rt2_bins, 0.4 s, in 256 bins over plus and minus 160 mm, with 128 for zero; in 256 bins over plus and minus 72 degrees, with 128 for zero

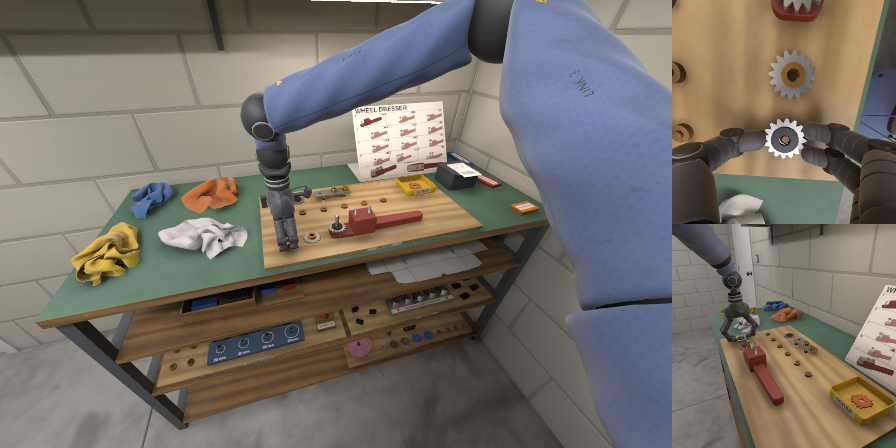R 729 64 23, 1 0 -100, -99 -16 -1, 41, tips 0 -32 159, 15 31 160, -15 32 160. Camera 143 -13 511, 79 -9 -60, -12 -99 0

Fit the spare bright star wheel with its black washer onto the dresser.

0 129 127 132 128 128 128 211 128 130 127 128 126 127 128 126 127
